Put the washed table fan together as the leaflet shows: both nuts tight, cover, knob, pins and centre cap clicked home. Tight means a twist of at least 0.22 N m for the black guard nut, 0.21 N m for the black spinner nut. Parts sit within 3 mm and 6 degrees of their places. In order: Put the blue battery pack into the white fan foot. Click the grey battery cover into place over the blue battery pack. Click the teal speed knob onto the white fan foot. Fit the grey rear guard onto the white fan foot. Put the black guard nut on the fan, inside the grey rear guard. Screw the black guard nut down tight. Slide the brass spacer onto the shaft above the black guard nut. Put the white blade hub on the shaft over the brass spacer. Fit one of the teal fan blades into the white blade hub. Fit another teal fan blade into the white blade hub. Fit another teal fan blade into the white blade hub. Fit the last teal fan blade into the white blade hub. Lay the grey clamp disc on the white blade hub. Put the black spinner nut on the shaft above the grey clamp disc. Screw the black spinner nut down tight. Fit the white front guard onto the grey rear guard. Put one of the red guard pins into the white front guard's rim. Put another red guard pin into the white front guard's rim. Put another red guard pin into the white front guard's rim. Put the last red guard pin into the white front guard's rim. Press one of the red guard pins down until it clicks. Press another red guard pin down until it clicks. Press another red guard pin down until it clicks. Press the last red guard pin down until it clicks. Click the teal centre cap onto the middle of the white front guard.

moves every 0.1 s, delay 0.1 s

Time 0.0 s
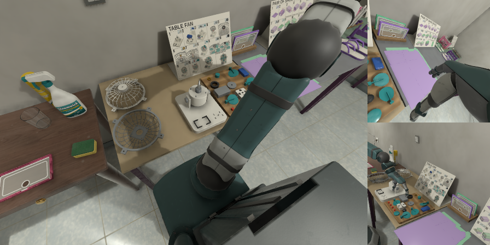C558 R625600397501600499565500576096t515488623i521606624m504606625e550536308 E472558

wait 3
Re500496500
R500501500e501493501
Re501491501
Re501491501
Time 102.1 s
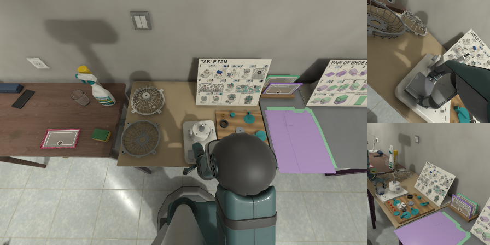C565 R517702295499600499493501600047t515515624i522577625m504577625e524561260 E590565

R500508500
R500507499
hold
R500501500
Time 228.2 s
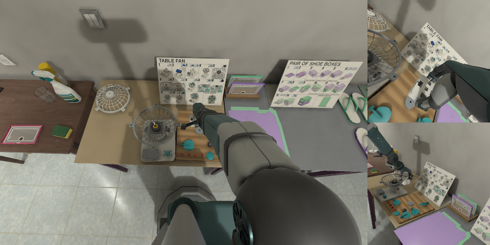C565 R516661330497600499497501600054t515510624i521579625m504579625e526543243 E590565

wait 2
B499500500
B492500500
B480500500
B466500500
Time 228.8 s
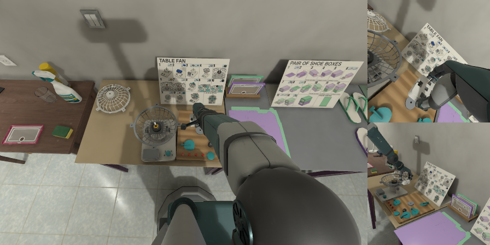C565 R515661330496600499497500600054t515510624i521579625m504579625e526543243 E590565

B454500500
B445500501
B440500501
B438500501
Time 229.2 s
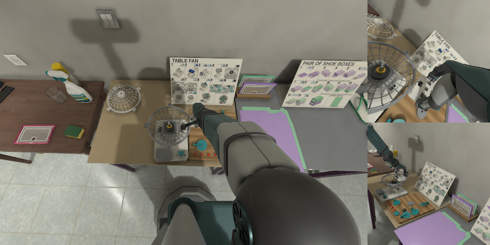C565 R515661330496600499497500600054t515510624i521579625m504579625e529543243 E590565

B440500500
B446500500
B455500500
B467500500
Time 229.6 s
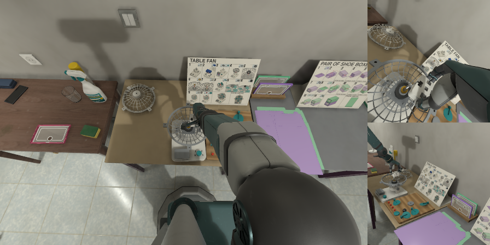C565 R516661330497600499497500600054t515510624i521579625m504579625e527543243 E590565

B481500500
hold
hold
hold
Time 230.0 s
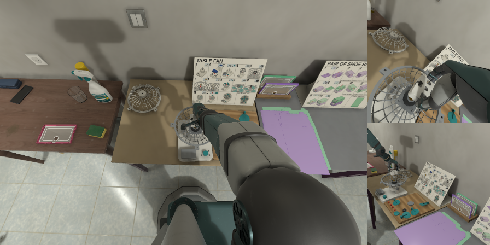C565 R516661330497600499497500600054t515510624i521579625m504579625e527543243 E590565

hold
hold
hold
hold
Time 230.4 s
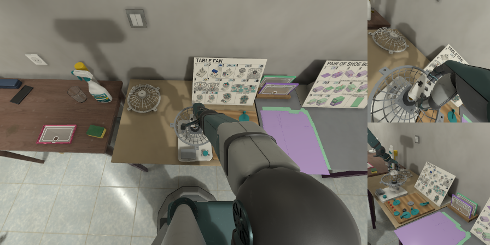C565 R516661330497600499497500600054t515510624i521579625m504579625e527543243 E590565

hold
R500504500
R501509500
R501512500t500521498
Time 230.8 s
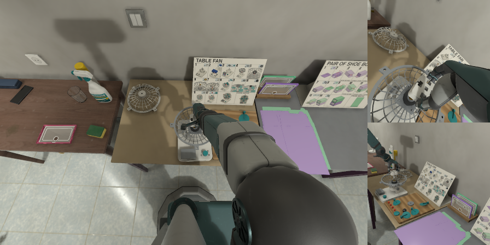C565 R516662330497600499497501600054t515510624i521579625m504579625e526543243 E590565

R501511500
hold
R500501500
R500500499
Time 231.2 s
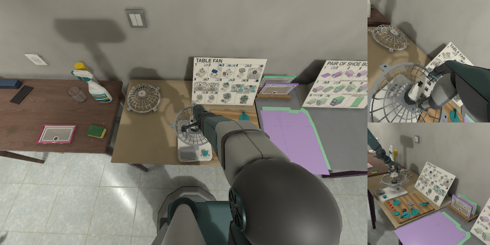C565 R516666330497600499497501600054t514510624i521578625m504579625e526545246 E590565

hold
hold
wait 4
R500506502
R500512503501501501500
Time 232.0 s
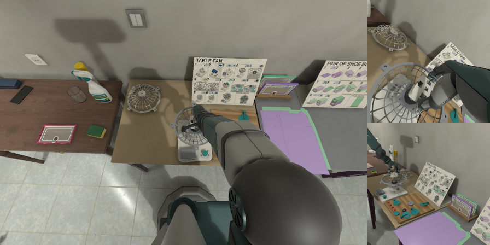C565 R516666330497600499497500600054t514509624i521578625m504579625e526545246 E590565

R500516503
R500518502
R500515501
R500512500501500500500
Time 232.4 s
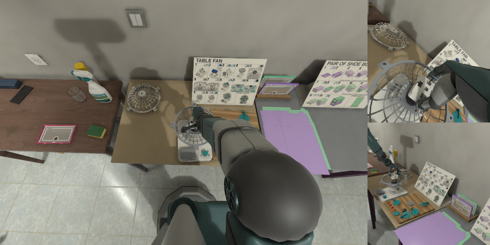C565 R516672331496600500498500600054t514509625i521578625m504579625e526549250 E590565

R500511500
R500509500
R500505500t502522497m500493499
hold
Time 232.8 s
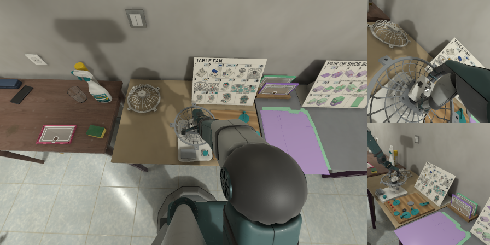C565 R516677331496600501498499600054t514509625i521578625m504578625e526552253 E590565

hold
hold
Rt501511499i500494499m500496499
Rt500500501i500499500m500499500
Rt500498500i500502500m500502500
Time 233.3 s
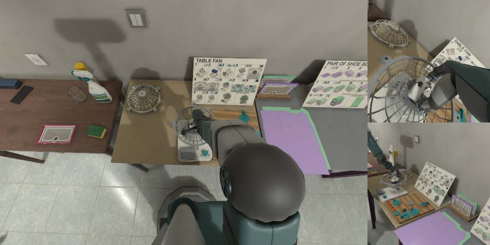C565 R516677331496600501498499600055t514508624i521578625m504579625e526552253 E590565

Rt500496500i500504500m500505500
Rt500494500i500512500m500511500
Rt501494500i500510500
Rt501499500i500506500m500506500
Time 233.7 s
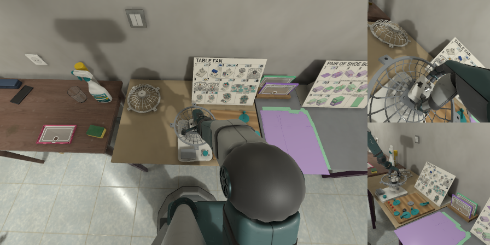C565 R516677331496600501498499600069t514503625i521586626m504586625e526552253 E590565

Rt501503500
R500498500
R500494500
R500487499
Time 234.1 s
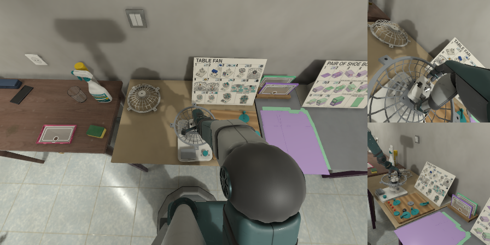C565 R516677331496600501498499600071t515504625i521589625m504590625e526552253 E590565

R500480499
R500478500
R500483499
R500490500
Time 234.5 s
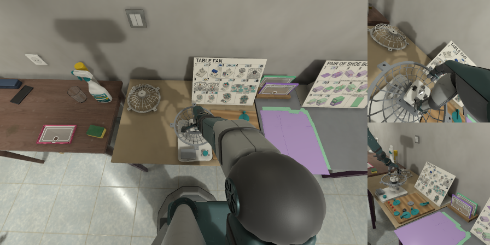C565 R516669331496600501498499600070t515504625i521589625m504590625e526548249 E590565

hold
hold
hold
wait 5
R501494500t500510500i500490500m500489500
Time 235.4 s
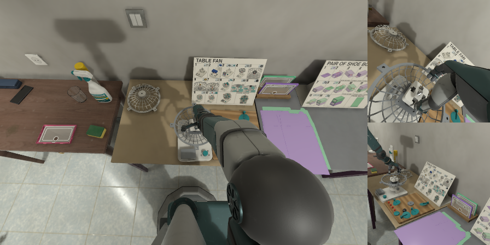C565 R516667331496600501498499600070t515504625i521589625m504590625e526546247 E590565

R503489500t500511500i500489500m500488500
R513489503499501499500t500511500i500489500m500488500
R524494507498502498500t500503500i500495500m500495500
R535503510498502497500t500503500i500496500m500497500
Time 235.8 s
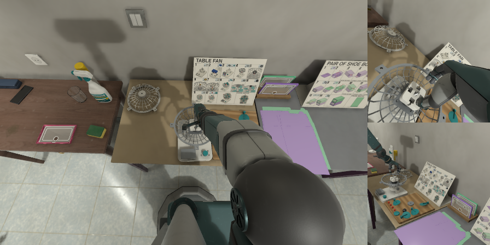C565 R518664332497600500499500600050t515514625i521579626m504578625e528545246 E590565

R544512511498502496500t500503500
R551517510497503495500t500500499
R556519508497503495500t500504499i500496499m500498499
R559519506497503495500t500501500i501500500m500499500
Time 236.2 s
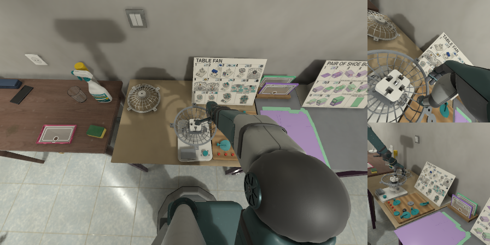C565 R535668336502600496502503600044t515517624i521575626m504576625e534549250 E590565

R559518504497503495500i500501500m500501500
R559518501497503495500m500501500
R560519499497503496500
R560518496496503496500
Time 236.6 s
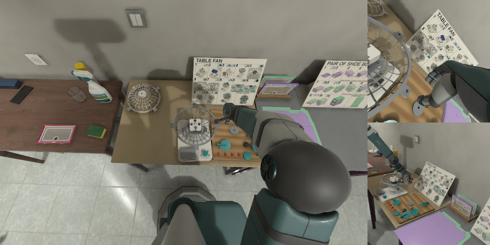C565 R560676338509599491507508599042t515518624i521575625m504576625e544556255 E590565

R560518494496503496500
R559518491496503496500
R558518489496502497500
R555521488496502497500
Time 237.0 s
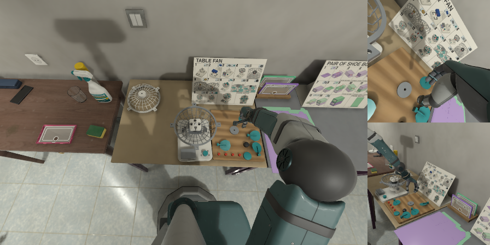C565 R585684336513598485512514598042t515518624i521575625m504575625e556564258 E590565

R550525488497502497500
R537531490498502498500
R523534492
R511528495
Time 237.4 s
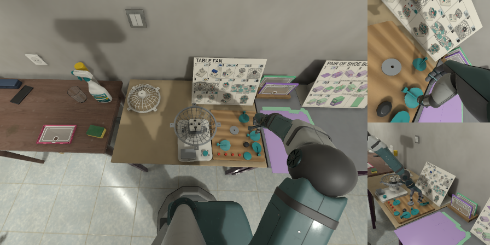C565 R605695331516597479516518597042t515518624i521575625m504575625e567575259 E590565

R504518498
R500508499
R500502500
R500500500500500500500
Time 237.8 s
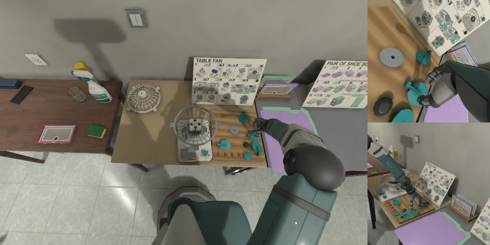C565 R608703330516596479516519597042t515518624i521575625m504575625e569581261 E590565

hold
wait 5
R500506500
R500513501
R500516501
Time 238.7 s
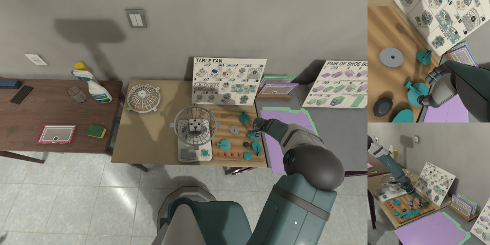C565 R608704330516596479516519597042t515518624i521575625m504575625e570582261 E590565

R500515500
R500509500
hold
hold
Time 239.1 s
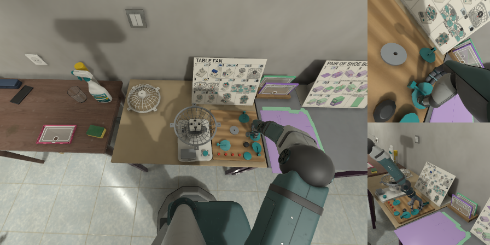C565 R608710330516596479516519597042t515518624i521575625m504575625e570587262 E590565

Rt500505500i500495500m500496500
hold
Rt500505500m500496500
Rt500505500i500495500m500496500
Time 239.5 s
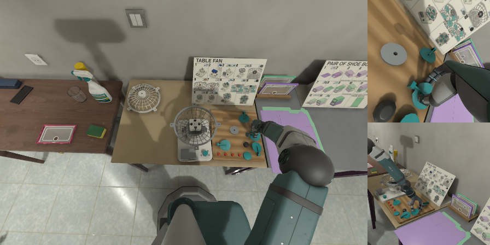C565 R608710330516596479516519597035t515522624i521571625m504572625e570587262 E590565

Rt500504500i500495500m500496500
Rt500504500m500496500
Rt500505500i500495500m500496500
Rt500505500i500495500m500496500
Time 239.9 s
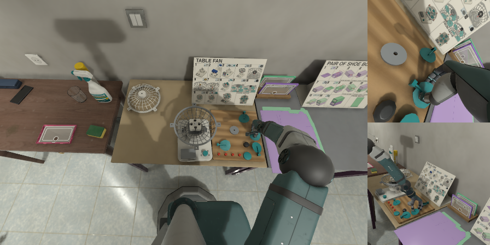C565 R608710330516596479516519597025t515526625i521566625m504568625e570587262 E590565

Rt500505500i500495500m500496500
Rt499500500i501500500m500495500
hold
Rt500499500i500501500m500495500
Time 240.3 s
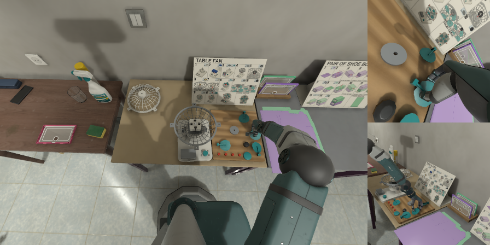C565 R608710330516596479516519597018t515529625i521562626m504562625e570587262 E590565

Rm500495500
Rm500495500
Rm500495500
Rm500495500
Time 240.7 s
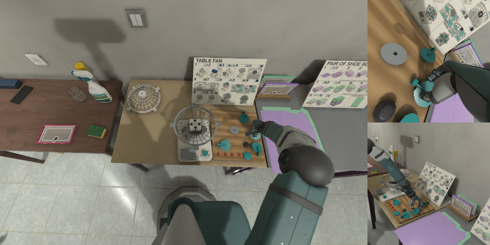C565 R608710330516596479516519597017t515528625i521563626m504557625e570587262 E590565

Rt500503500i500499500m500499500
Rt501509498i500496499m500500499
Rt501514496i500493498m500499498
Rt501515496i500492498m500496498
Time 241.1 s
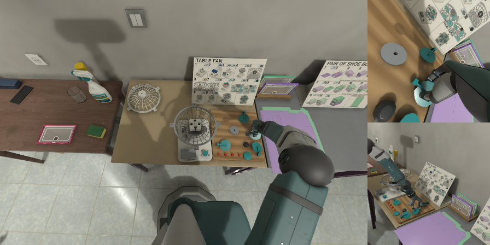C565 R608710330516596479516519597012t515531624i521561625m504556625e570587262 E590565

Rt501510497i500494498m500495498
R500500500i499494498m500495498
R500499500t502508498
R500497500
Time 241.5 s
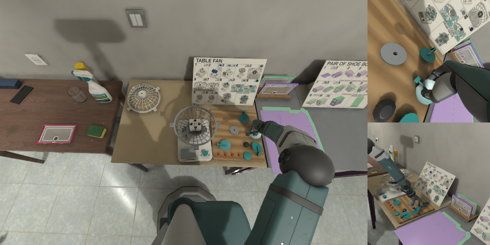C565 R608710330516596479516519597005t515535623i521557624m504554624e570587262 E590565

R500495500
R499493500t501509497i500497499
R499491499
R500486500
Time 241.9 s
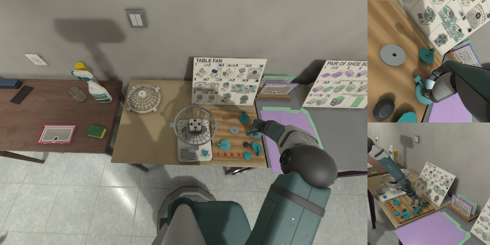C565 R608708330516596479516519597004t516536623i520557624m504554624e570585262 E590565

R501483500
R500484500t500509497i500495499m501495498
R500488500
R500493500
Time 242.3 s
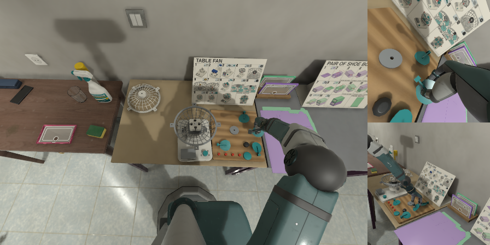C565 R608701330516596479516519597004t516536623i521557624m504554624e569580260 E590565

hold
hold
hold
R500494500
R499487500
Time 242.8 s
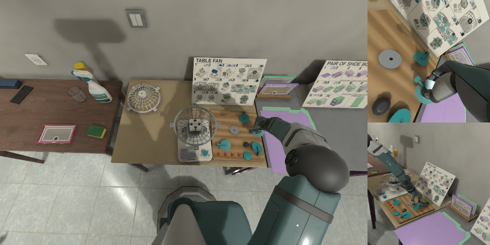C565 R608700330516596479516519597004t516535623i521556624m504553625e569579260 E590565

R494475500500502502500
R488467502500505504500
R475468504499509508500
R462474505498513511500
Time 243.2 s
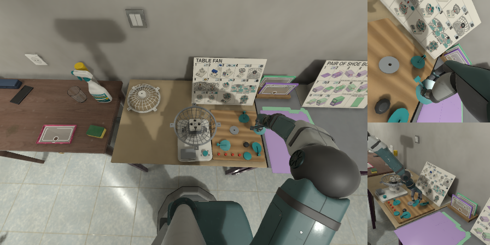C565 R605691331513597479519519596004t516535623i521556624m504553625e567572258 E590565

R454480506497516513500t499509498i500496499
R451484504496518514500
R450485502495519513500
R450485500494519512500
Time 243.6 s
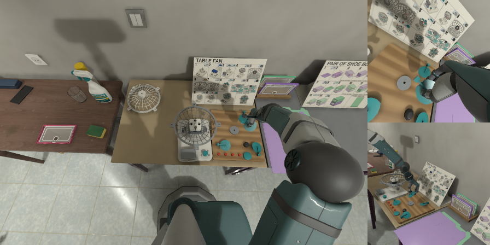C565 R586682332491596474536527589005t515535624i521556624m504554625e559565257 E590565

R450485498493520511500
R449485496493520510500
R450485493493521509500
R450485491492521508500
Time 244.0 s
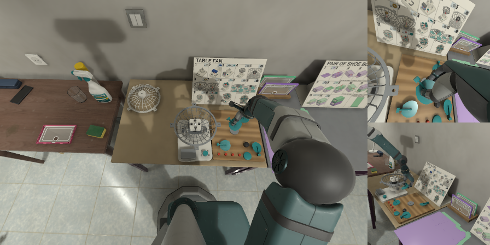C565 R564675331467590472554542573005t515535624i521556624m504554625e550560257 E590565

R451484490491521507500
R451484488491521505500
R451484485490521504500
R452484482490521503500
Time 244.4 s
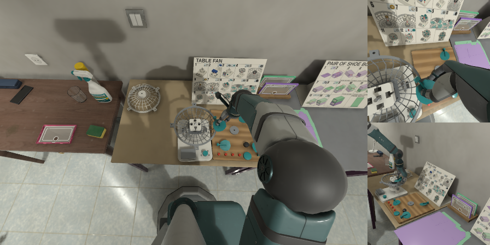C565 R543668327450583475568555548005t515535624i521556624m504554625e540554254 E590565

R454486480489521501500
R457490480490520500500
R468507484492515499500
R480523490495509499500
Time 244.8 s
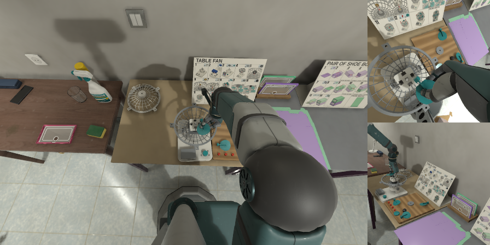C565 R522662319442579481577561516005t515535624i521556624m504554625e531549250 E590565

R492526495497504499500
R498518499
R501508499500500500500
hold
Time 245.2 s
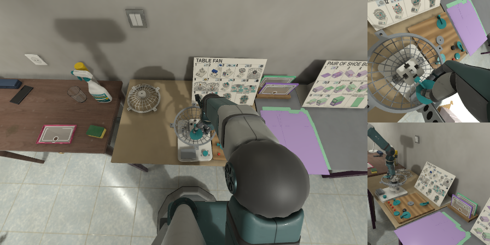C565 R517671316441579482579561506005t515535624i521556624m504554625e528553254 E590565

R500500500
hold
hold
hold
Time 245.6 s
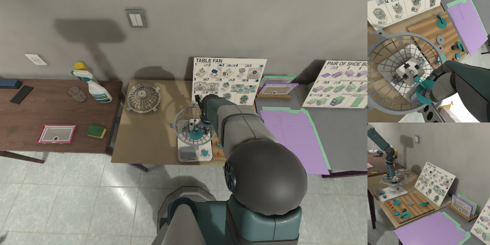C565 R517672317441579482579561506005t515535624i521556624m504554625e528554254 E590565

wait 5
R501501500500501500500
R501502500500502500500
R501503501
R500503500
R500502500
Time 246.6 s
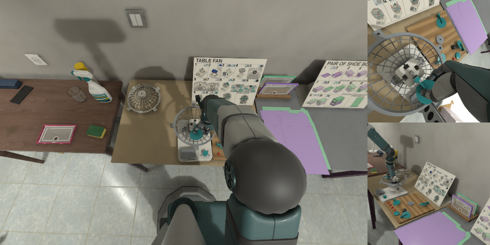C565 R517673317441579483579561505005t515535624i521556624m504554625e528554255 E590565

R500502500
hold
R501501501
R501500501500501500500
